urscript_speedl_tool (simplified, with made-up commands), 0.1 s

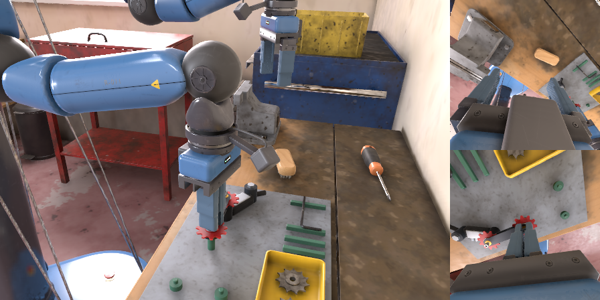R -15 336 441, 0 100 0, -46 0 -89, 7. L 113 200 782, 0 100 0, 25 0 -97, 94. Base. Camera 1202, 1 45 90, 100 -2 0

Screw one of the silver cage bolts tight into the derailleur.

right: speedl(in_tool([-0.002, 0.000, -0.003, 0.00, 0.00, 1.08]), a=5)
right: rq_move(255)
left: speedl(in_tool([0.000, 0.000, 0.000, 0.00, 0.00, 0.00]), a=5)
left: rq_move(0)
set_base([0.000, 0.000, 0.00])
